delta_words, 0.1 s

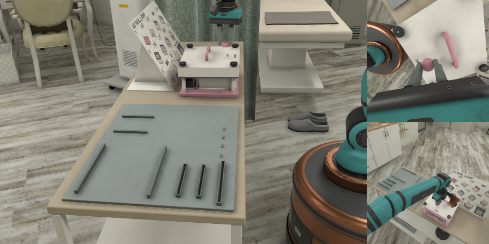R 136 433 1382, 0 100 -1, -93 0 35, 28. Camera 610, -2 48 87, 100 5 0

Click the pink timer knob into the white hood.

R right 10 down 21 away 6 tipaway 0 close 10
